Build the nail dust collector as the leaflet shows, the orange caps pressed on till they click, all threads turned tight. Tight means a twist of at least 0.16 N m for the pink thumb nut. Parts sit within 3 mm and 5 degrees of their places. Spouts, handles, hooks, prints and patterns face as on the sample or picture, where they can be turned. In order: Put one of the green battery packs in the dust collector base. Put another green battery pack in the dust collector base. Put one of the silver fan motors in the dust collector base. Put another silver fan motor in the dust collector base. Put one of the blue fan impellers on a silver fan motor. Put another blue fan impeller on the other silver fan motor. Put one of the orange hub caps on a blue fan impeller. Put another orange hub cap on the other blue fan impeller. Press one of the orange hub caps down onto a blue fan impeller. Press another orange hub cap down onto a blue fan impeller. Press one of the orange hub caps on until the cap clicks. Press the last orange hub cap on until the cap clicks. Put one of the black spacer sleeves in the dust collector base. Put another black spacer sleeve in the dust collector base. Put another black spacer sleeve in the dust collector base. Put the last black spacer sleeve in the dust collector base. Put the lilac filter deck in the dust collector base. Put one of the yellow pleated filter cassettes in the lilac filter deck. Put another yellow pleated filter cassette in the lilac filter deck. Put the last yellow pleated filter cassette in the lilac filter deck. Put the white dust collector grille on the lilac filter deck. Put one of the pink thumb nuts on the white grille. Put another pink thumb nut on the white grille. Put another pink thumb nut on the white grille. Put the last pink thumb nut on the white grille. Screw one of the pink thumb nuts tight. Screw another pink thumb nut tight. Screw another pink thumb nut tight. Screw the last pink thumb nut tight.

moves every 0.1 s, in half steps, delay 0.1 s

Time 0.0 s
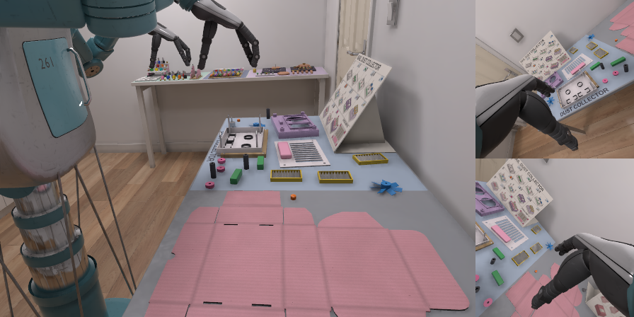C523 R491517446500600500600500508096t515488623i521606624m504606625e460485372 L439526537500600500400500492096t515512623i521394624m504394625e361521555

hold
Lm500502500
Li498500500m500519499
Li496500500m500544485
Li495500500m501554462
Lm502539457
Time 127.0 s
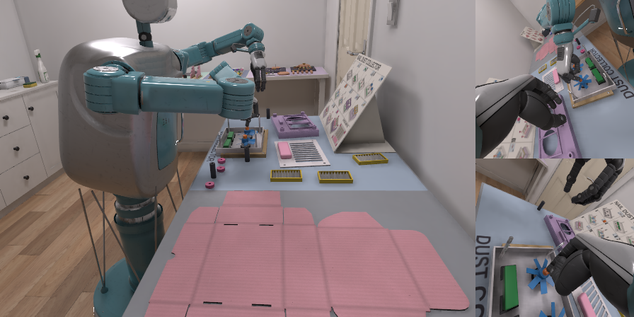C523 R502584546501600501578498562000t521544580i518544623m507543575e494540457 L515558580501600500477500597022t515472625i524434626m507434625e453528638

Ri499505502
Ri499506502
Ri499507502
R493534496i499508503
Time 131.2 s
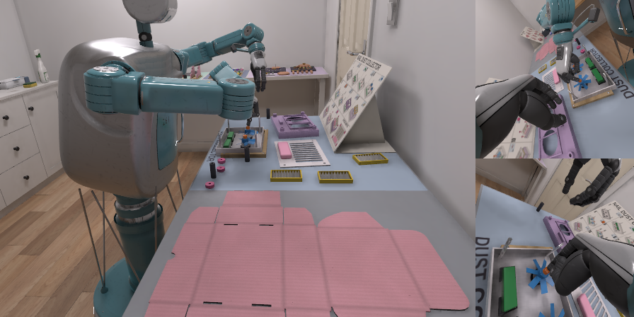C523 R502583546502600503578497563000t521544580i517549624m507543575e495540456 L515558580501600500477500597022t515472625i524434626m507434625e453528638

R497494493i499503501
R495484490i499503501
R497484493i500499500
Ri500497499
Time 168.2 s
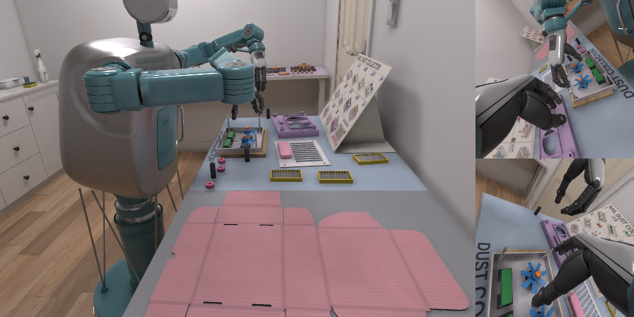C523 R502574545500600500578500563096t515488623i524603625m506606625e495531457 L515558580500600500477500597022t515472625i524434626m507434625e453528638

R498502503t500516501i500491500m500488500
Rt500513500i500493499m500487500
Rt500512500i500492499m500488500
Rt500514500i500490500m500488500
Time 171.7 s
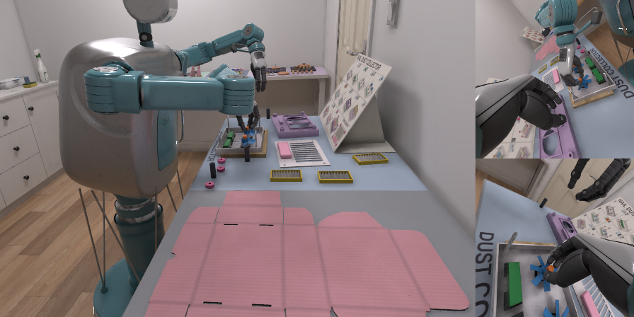C523 R501586545500600500578500563015t516532624i524561625m506563625e495538457 L515558580500600500477500597022t515472625i524434626m507434625e453528638

Rt500504500i500495500m500496500
Rt499504500i500496500m500496500
Rt499499500i500495500m500501500
Rt500503499i500499499m500499499
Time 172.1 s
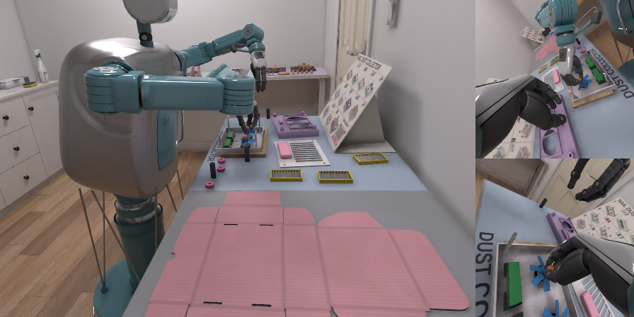C523 R501586545500600500578500563009t515534625i524557626m506560625e495538457 L515558580500600500477500597022t515472625i524434626m507434625e453528638

Rt501506498i499499499m500498499
Ri499500499
Rt501504499i499498500
hold
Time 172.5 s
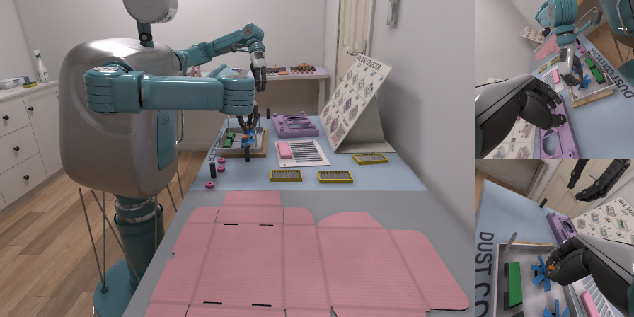C523 R501586545500600500578500563007t515536624i524557625m506559625e495538457 L515558580500600500477500597022t515472625i524434626m507434625e453528638

Ri500497499
hold
hold
R500498500
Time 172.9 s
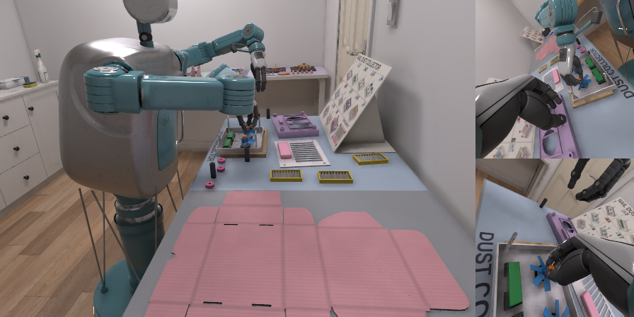C523 R501586545500600500578500563007t515536624i524556625m506559625e495538457 L515558580500600500477500597022t515472625i524434626m507434625e453528638

R500496500
R500494500
R500492500
hold
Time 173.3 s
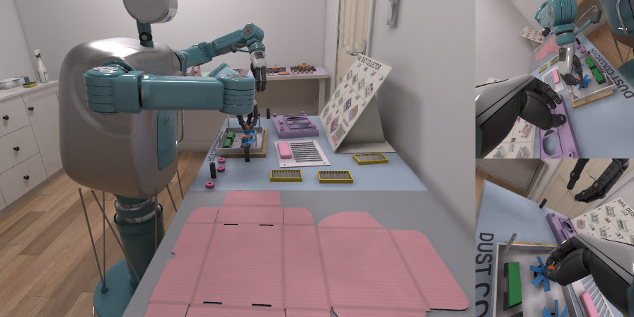C523 R501585545500600500578500563007t515536624i524556625m506559625e495538457 L515558580500600500477500597022t515472625i524434626m507434625e453528638

hold
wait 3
R500496500
R500492500
R500492500
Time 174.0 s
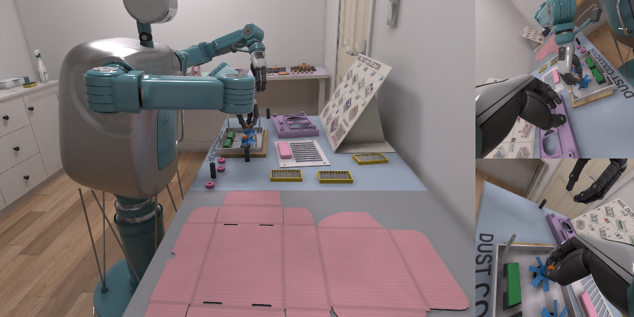C523 R501585545500600500578500563007t515536624i524556625m506559625e495537457 L515558580500600500477500597022t515472625i524434626m507434625e453528638

hold
hold
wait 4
R497502501
R496504500
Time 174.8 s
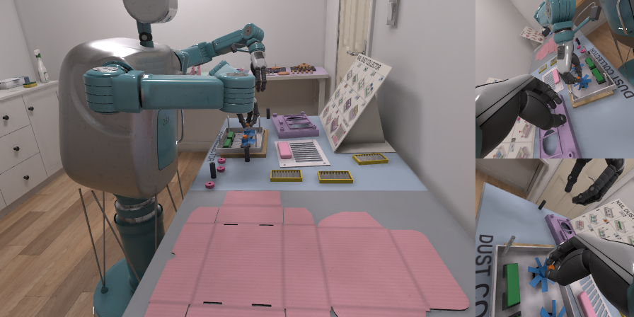C523 R501584545500600500578500563007t515536624i524556625m506559625e495537457 L515558580500600500477500597022t515472625i524434626m507434625e453528638

R496508500
R500510500e500498500
R500512500
R500510500
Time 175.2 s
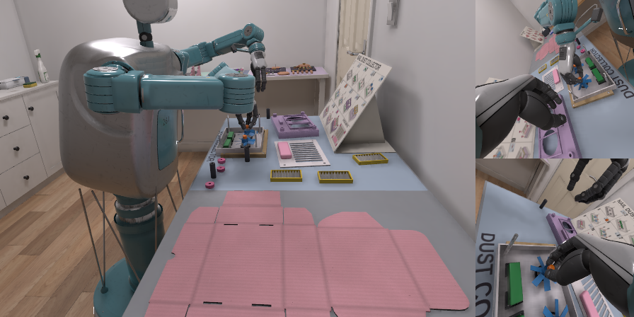C523 R501585545500600500578500563007t515536624i524556625m506559625e495537457 L515558580500600500477500597022t515472625i524434626m507434625e453528638

hold
hold
hold
Rt501501500i500499500
Rt500499500i500499500m500499500
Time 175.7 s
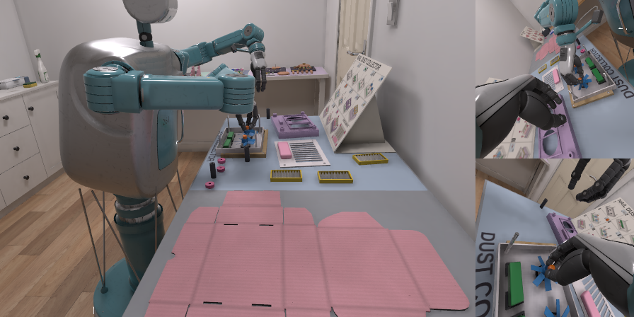C523 R501586545500600500578500563006t515536624i524556625m506559625e495537457 L515558580500600500477500597022t515472625i524434626m507434625e453528638

R500500500i500501500m500501500
Rt500499500i500502500m500502500
Rt500498500i500503500m500503500
Rt500497500i500504500m500504500
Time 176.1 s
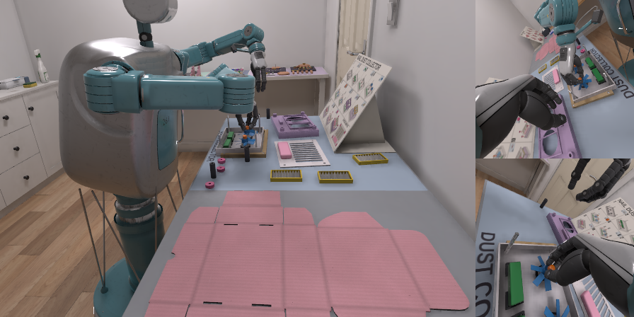C523 R501586545500600500578500563009t515534624i524557625m506560625e495537457 L515558580500600500477500597022t515472625i524434626m507434625e453528638

Rt500495500i500509500m500505500
Ri500507500m500503500
Rt500497500
R500490500
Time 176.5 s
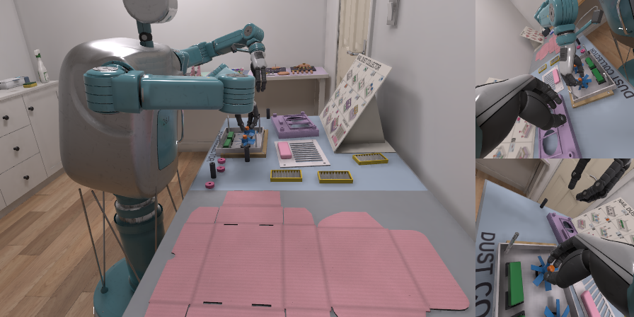C523 R501586545500600500578500563019t515530624i524564625m506565625e495537457 L515558580500600500477500597022t515472625i524434626m507434625e453528638

R500476500
R500468500
R500470500
R500482500
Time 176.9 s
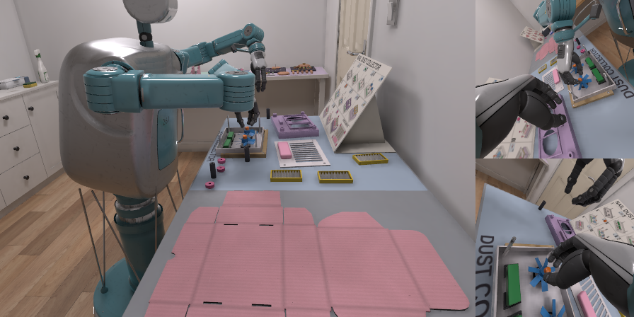C523 R501582545500600500578500562021t515529624i524566625m506565625e495535457 L515558580500600500477500597022t515472625i524434626m507434625e453528638

R500492500
hold
hold
hold
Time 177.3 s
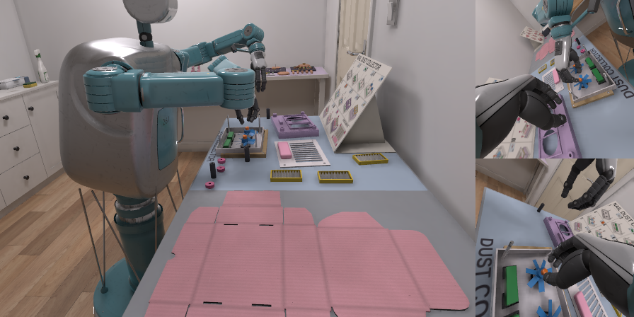C523 R501580545500600500578500563021t515529624i524566625m506565625e495534457 L515558580500600500477500597022t515472625i524434626m507434625e453528638

Rt506502500i500506501m500502501
Rt530515497i502528501m500515503
Rt547533484i503555490m500543504
Rt543550468i502558479m499568489
Rt516556457i500542477m498563479
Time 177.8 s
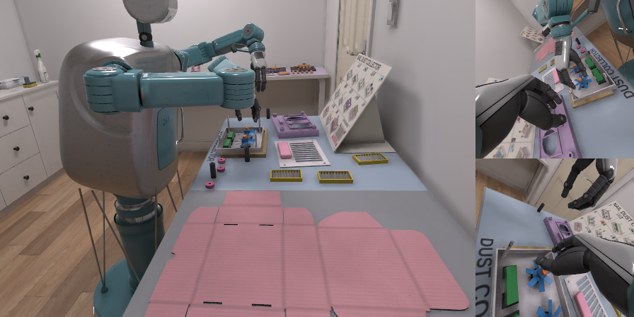C523 R501580545500600500578500563037t556550616i527608622m507596630e495534457 L515558580500600500477500597022t515472625i524434626m507434625e453528638

Rt493544465i500522484
Rt490522482i499509492
Rt494507495i498501500m499505495
Rt498492507i492477517m499479512
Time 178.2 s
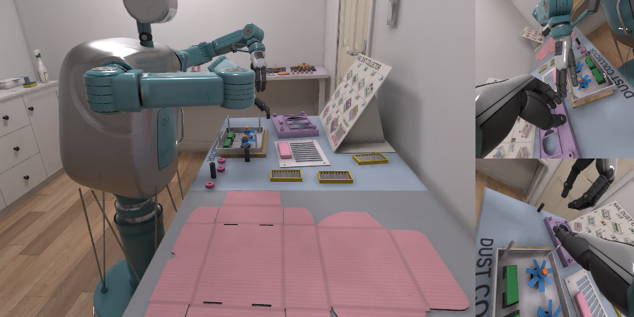C523 R501580545500600500578500563027t561600576i527639602m505647609e495534457 L515558580500600500477500597022t515472625i524434626m507434625e453528638

Rt492478512i491444527m499430514
Rt481465510i493421519m501404481
Rt469457499i496431510m503427453
Rt473467494i498437505m502469455
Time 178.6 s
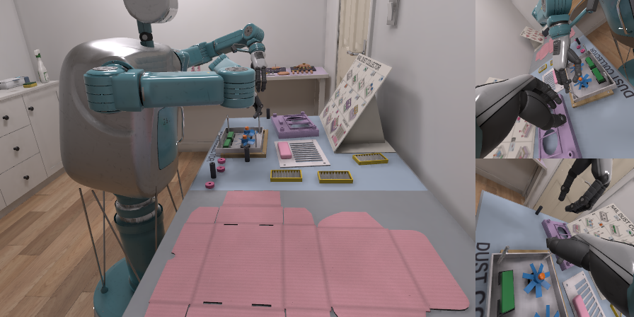C523 R502578547501600501578498563000t545574589i516609622m505558608e495534457 L515558581500600500477500597022t515472625i524434626m507434625e453528638

Rt483479494i502470497m501494479
Rt492490496m500499494
Rt497497498
R503500499t497497498i501496499
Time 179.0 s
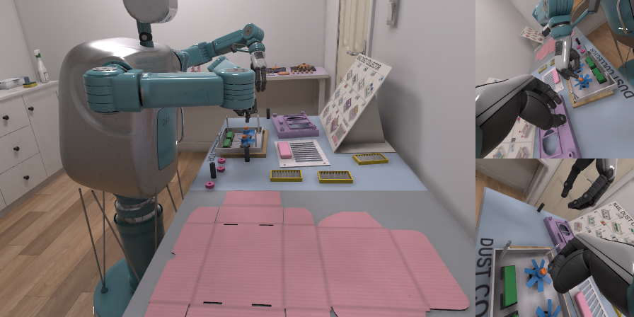C523 R501580545500600500578500563000t523546582i517552626m506543575e495534457 L515558580500600500477500597022t515472625i524434626m507434625e453528638

R506502499i501496499
R506502499
hold
Ri500499500
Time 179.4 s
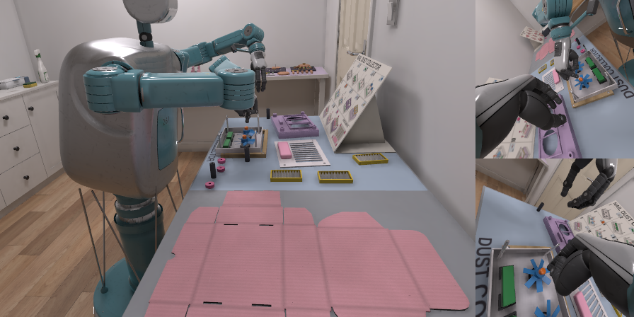C523 R501580545500600500578500563000t521544580i517549625m506543575e495534457 L515558580500600500477500597022t515472625i524434626m507434625e453528638

hold
hold
R497512501
R494522501
R496524502
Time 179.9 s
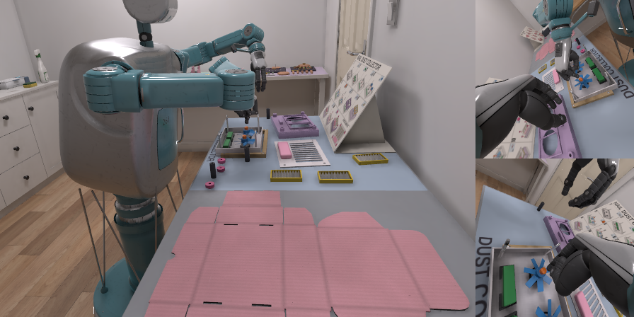C523 R501582545500600500578500563000t521544580i518547624m506543575e495535457 L515558580500600500477500597022t515472625i524434626m507434625e453528638

R499518502
R500518500
R500526500
R501532498i499503501
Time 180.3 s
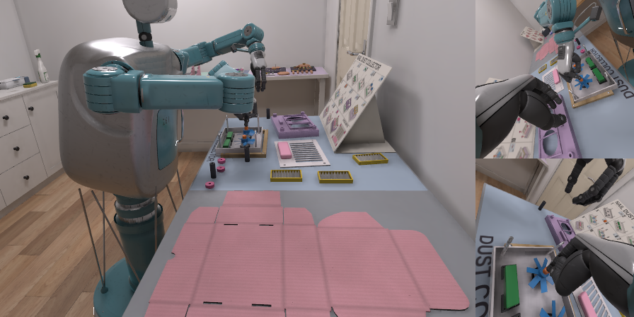C523 R501584546500600501578499563000t521544580i518545624m506543575e495537457 L515558580500600500477500597022t515472625i524434626m507434625e453528638

R499538497i499503501
R498538496
Re497524501
Ri499507502
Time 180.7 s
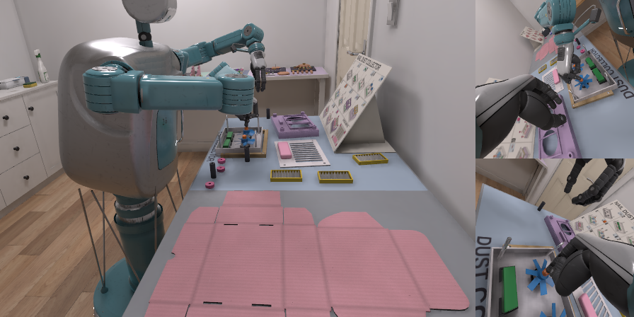C523 R502584546501600502578498563000t521544580i518542622m506543575e495537457 L515558580500600500477500597022t515472625i524434626m507434625e453528638

Ri498508503
Ri498511504
R493536493
R493520493i498512504
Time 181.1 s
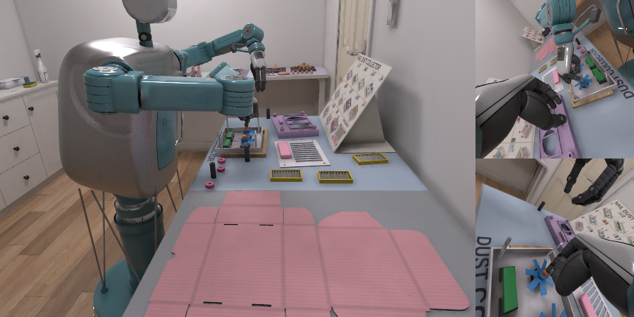C523 R502584546501600502578498563000t521544580i518542623m506543575e495539457 L515558580500600500477500597022t515472625i524434626m507434625e453528638

R494502494
R496486495i498511503
R499474497
R500476500i500502500
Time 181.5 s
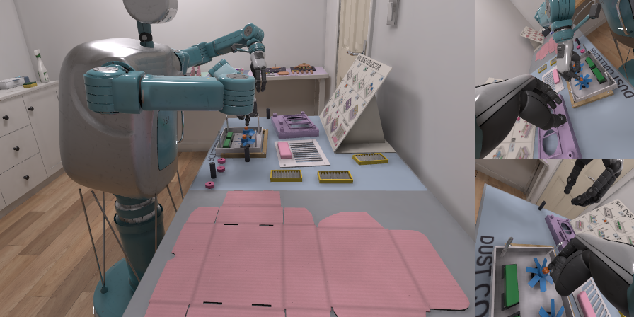C523 R501582545500600500578500563000t521544580i517552626m506543575e495538457 L515558580500600500477500597022t515472625i524434626m507434625e453528638

Ri500497499
Ri501497499
Ri500499500
hold
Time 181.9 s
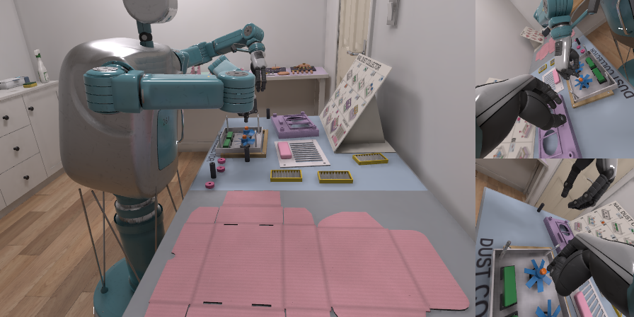C523 R501580545500600500578500563000t521544580i518547624m506543575e495536457 L515558580500600500477500597022t515472625i524434626m507434625e453528638

hold
R501506498504500493500
R499510497510500488500
R498512496511500486500
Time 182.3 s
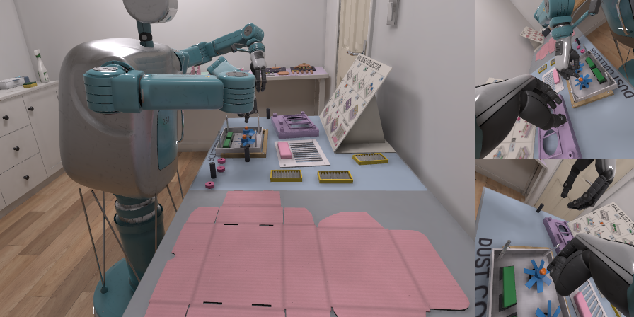C523 R501580545503600502578496563000t521544580i517548625m506543575e495536457 L515558580500600500477500597022t515472625i524434626m507434625e453528638

R498512499511500486500
R500508500
R498504499
hold
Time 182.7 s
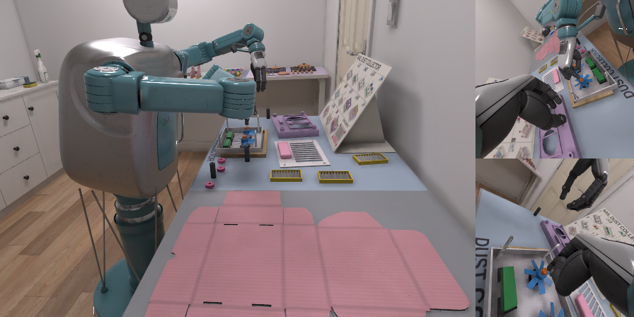C523 R501582545511599508577486562000t521544580i517548625m506543575e495539454 L515558580500600500477500597022t515472625i524434626m507434625e453528638

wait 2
R500508500
R500516500
R502520501
R504522500
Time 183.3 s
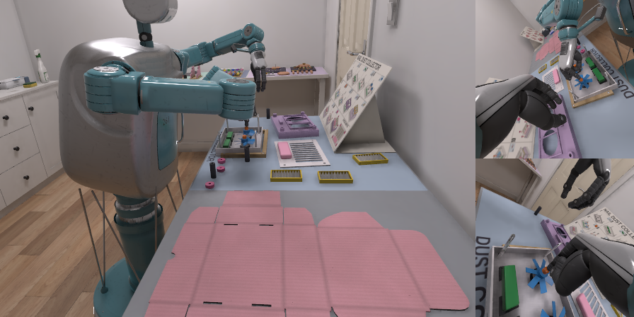C523 R501584545511599508577487562000t521544580i517548625m506543575e495540454 L515558580500600500477500597022t515472625i524434626m507434625e453528638

R503528499500500500500e494532498
R501534498e492540497
R499534497
Ri500502501
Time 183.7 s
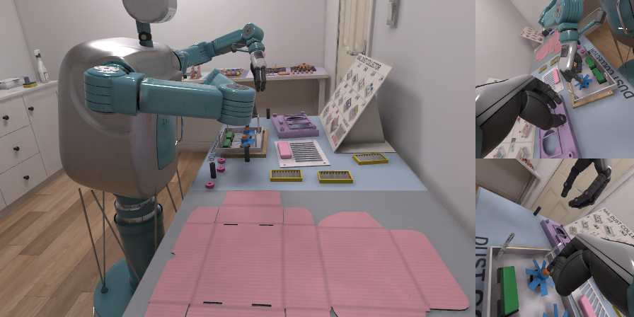C523 R502585546512599510577484562000t521544580i518546624m506543575e494544454 L515558580501600500477500597022t515472625i524434626m507434625e453528638

hold
Ri499504501
Ri499505502
R498526496i499504501
R496514495
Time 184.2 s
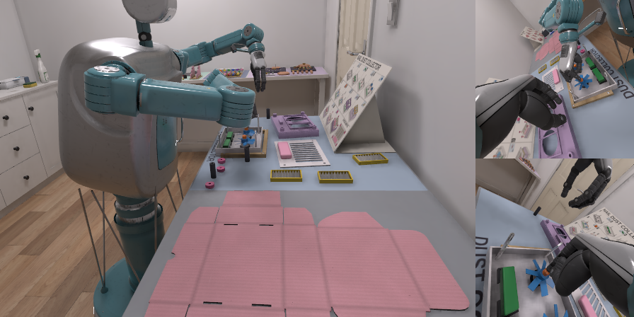C523 R502585546512599510577484562000t521544580i518544623m506543575e494545454 L515558580500600500477500597022t515472625i524434626m507434625e453528638

R496502495i499505502
R496490495i499505502
R497480498i499505502
R498472499
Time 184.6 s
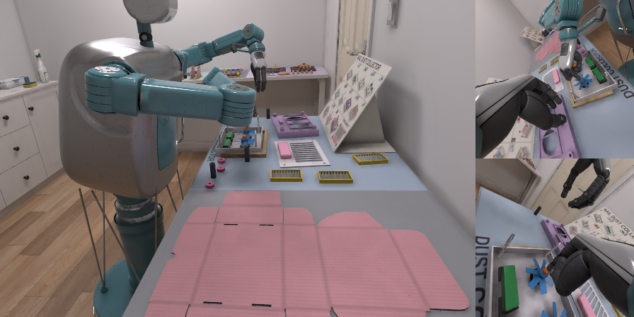C523 R501583545511599509577486562000t521544580i517549625m506543575e494544454 L515558580500600500477500597022t515472625i524434626m507434625e453528638

R498478499i500499500
R500490500i500498499
hold
hold
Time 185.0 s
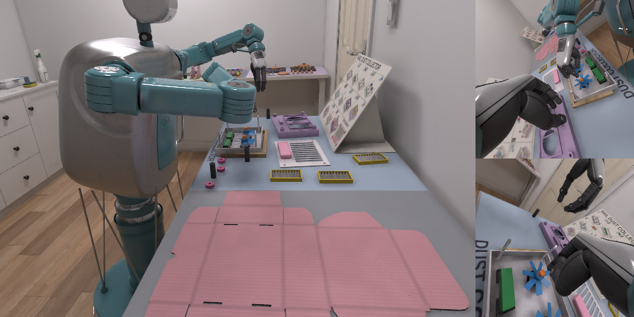C523 R501580545511599509577486562000t521544580i517548624m506543575e495542454 L515558580500600500477500597022t515472625i524434626m507434625e453528638

hold
hold
R501486503493500507500
R500474504489498514500e504458517
R501470506488498516500e504448517
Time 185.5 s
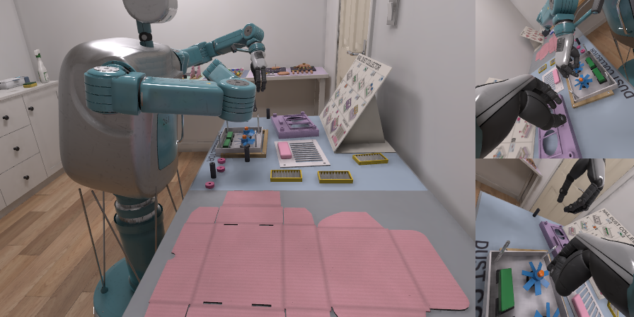C523 R501578545507600506578491562000t521544580i517548624m506543575e495541455 L515558580500600500477500597022t515472625i524434626m507434625e453528638

R501476503490498512500e501456513
R499486502e500476507
hold
hold
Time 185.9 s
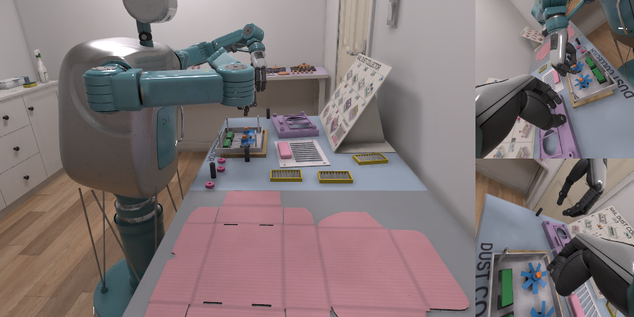C523 R500574546500600500577500564000t521544580i517548624m506543575e495532457 L515558580500600500477500597022t515472625i524434626m507434625e453528638

Ri500498500
Rt500500508i500507502m500500504
R500500500499500502500t498492529i500527505m499504522
Rt496468542i502542503m499527542
Rt495450533i504543499m500552543
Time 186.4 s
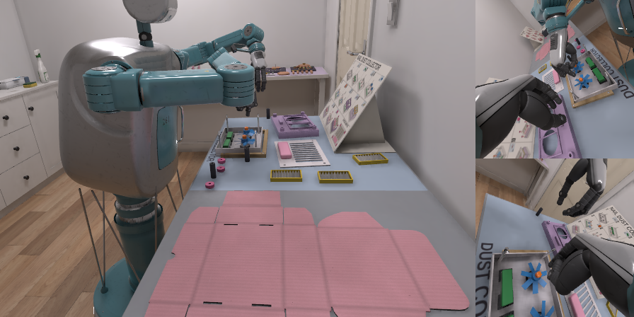C523 R500574546500600500577500564000t519541601i517566629m505544590e495532457 L515558580500600500477500597022t515472625i524434626m507434625e453528638

Rt497455514i505530496m501555525
Rt499473499i504520495m501534506
Rt500489497i503509497m501516499
Ri502504499m501506500
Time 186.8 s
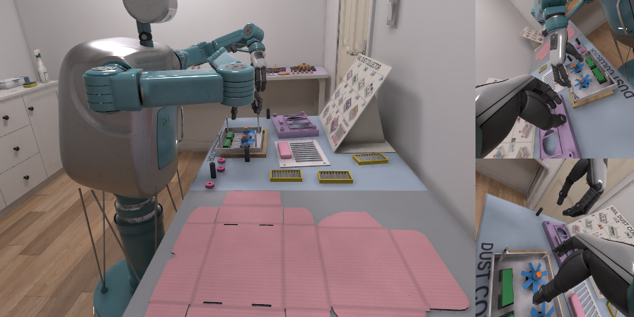C523 R500574546500600500577501564096t516491624i522603625m506602625e495532458 L515558580500600500477500597022t515472625i524434626m507434625e453528638

hold
Rt500510501i500491501m500493500
R500502500t500516502i500485501m500488500e501492498
Rt499516501i500487500m500488500e501488498
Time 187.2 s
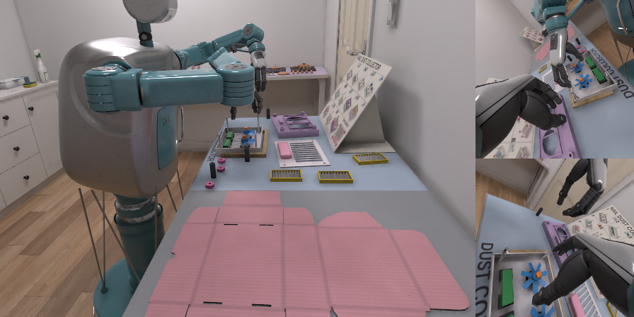C523 R500574546500600500577501564091t516494624i523599625m507601625e495532458 L515558580500600500477500597022t515472625i524434626m507434625e453528638

Rt499514500i500489500m500488500
Rt500512500i500487500m500488500
Rt500513500i500487500m500488500
Rt500512500i500488500m500488500
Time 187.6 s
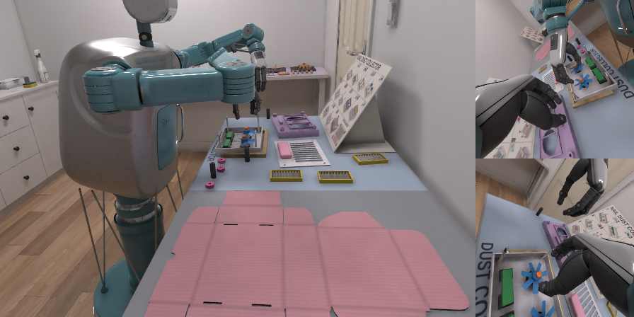C523 R500574546500600500577500564057t515512624i523582625m506585625e495530457 L515558580500600500477500597022t515472625i524434626m507434625e453528638

Rt500510500i500488500m500488500
Rt500509500i500490500m500488500
Rt500502500i500495500m500495500
Rt500503500i500497500m500495500
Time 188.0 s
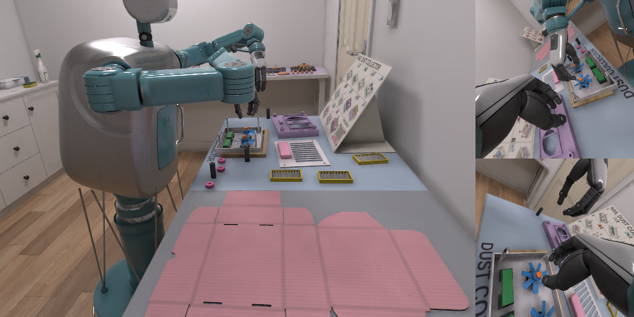C523 R500574546500600500577501564030t515524624i523568625m506570625e495530457 L515558580500600500477500597022t515472625i524434626m507434625e453528638

Rt500501500i500499500m500499500
Rt501505499i500497499m500497499
Rt500502500i500499500m500498500
R500504500t500503500i500499500m500498500
R500510500t500499500i500501500m500500501
R500518500
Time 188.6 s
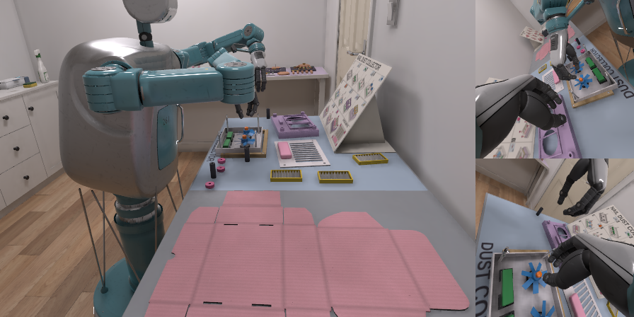C523 R500575546500600500577501564023t515528624i523565625m506566625e495531457 L515558580500600500477500597022t515472625i524434626m507434625e453528638

R500520500t500499500
R500520500
R500518500
R500516500
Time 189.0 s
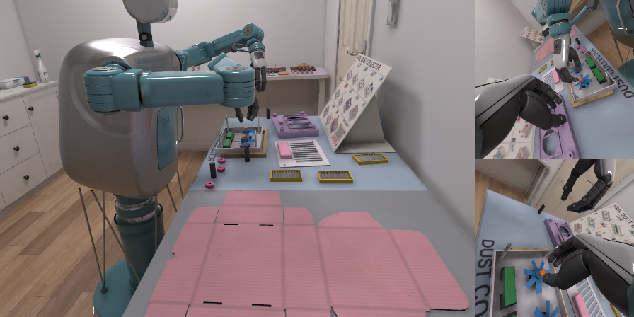C523 R500579546500600500577501564025t515527624i523566625m506567626e495533457 L515558580500600500477500597022t515472625i524434626m507434625e453528638

Rm500499499
hold
R500500500
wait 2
R500516500
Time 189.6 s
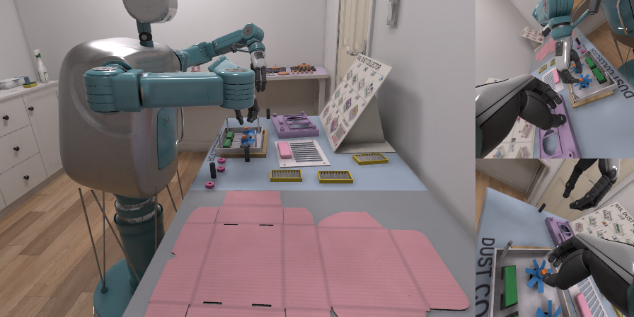C523 R500580546500600500577500564024t515527624i523566625m506566625e495534457 L515558580500600500477500597022t515472625i524434626m507434625e453528638

R500530500
R501532498
R500524500
R500514500
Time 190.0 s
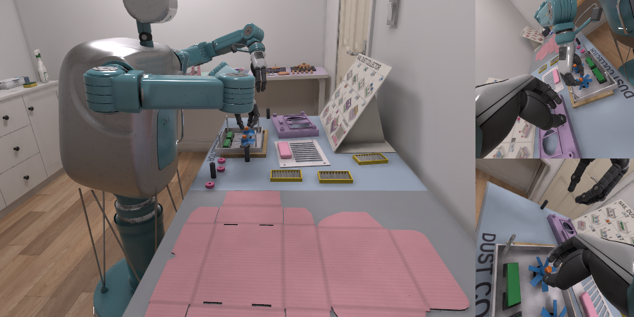C523 R501586545500600499577501564024t515527624i523566625m506566625e495537457 L515558580500600500477500597022t515472625i524434626m507434625e453528638

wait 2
Rt500502500i500499500m500498500
Rt500505500i500497500m500496500
hold
Rt500504500i500496500m500496500
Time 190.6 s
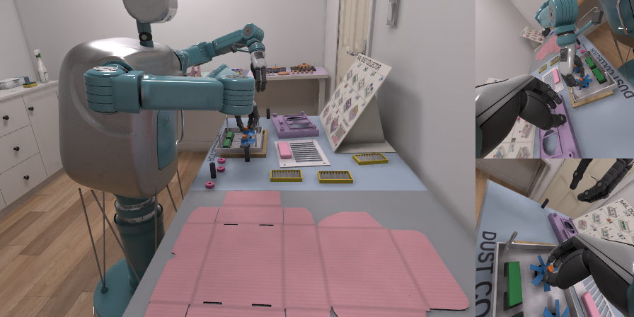C523 R501587545500600500577501564021t515529624i523565625m506564625e495538457 L515558580500600500477500597022t515472625i524434626m507434625e453528638

Rt500504500i500496500m500496500
Rt500504500i500496500m500496500
Rt500504500i500496500m500496500
Rt500499500i500496500m500501500
